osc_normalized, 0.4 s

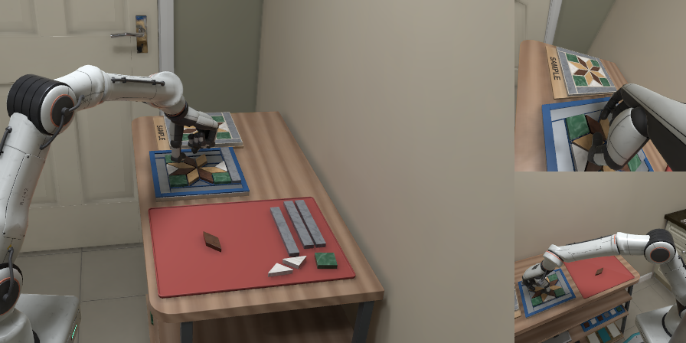R 390 664 40, 0 0 -100, 56 83 0, 19, tips 24 38 155, 24 94 156, 9 62 97, -14 59 84, -31 57 76. Base. Camera 520 -858 891, 4 86 -50, 100 -1 6

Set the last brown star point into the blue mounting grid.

[0.085, -0.351, 0.053, 0.006, -0.001, -0.187, 0.74, 0.001, 0.006, 0.000, 0.000, 0.000, 0.000, 0.000, 0.005, 0.028, 0.001, -0.007, 0.042, 0.004, -0.007, 0.035, 0.000, 0.000, 0.000]
